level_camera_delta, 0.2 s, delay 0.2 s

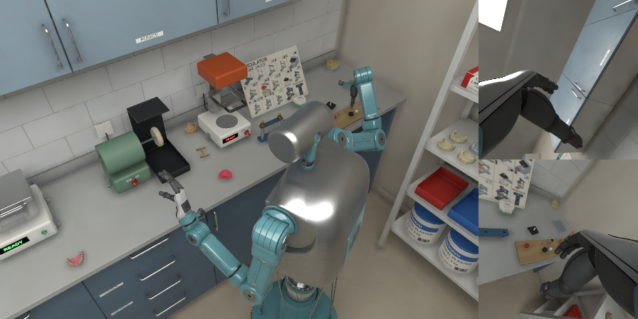R 514 1064 1495, 0 100 0, 30 0 96, 65, tips 15 7 124, 24 86 125, 6 87 125. L -308 994 905, -80 -22 56, -24 97 4, 96, tips 15 12 123, 21 -106 124, 4 -106 125. Base. Camera 2232, -2 70 72, 100 3 0

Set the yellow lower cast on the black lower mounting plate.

R497499500500500500499t500500500i500500500m500500500 L497501500500500500500 B497486503
